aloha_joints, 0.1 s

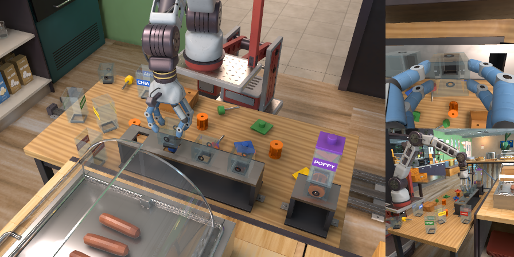R joints -19 29 92 5 54 100, 878 218 173, 8 9 -99, 13 -99 -8, 51, tips 18 -34 146, 18 33 146, -18 34 146, -18 -33 146. Torso joints 323. Base. Camera 1538 699 865, -65 -40 -65, -52 86 -1
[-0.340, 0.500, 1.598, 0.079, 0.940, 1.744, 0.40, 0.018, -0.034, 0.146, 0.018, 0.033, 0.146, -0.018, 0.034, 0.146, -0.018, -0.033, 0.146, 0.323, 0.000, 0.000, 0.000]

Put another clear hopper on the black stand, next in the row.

[-0.340, 0.500, 1.601, 0.079, 0.935, 1.747, 0.29, 0.018, -0.001, 0.134, 0.018, -0.013, 0.125, -0.018, -0.012, 0.127, -0.018, 0.012, 0.127, 0.323, 0.000, 0.000, 0.000]
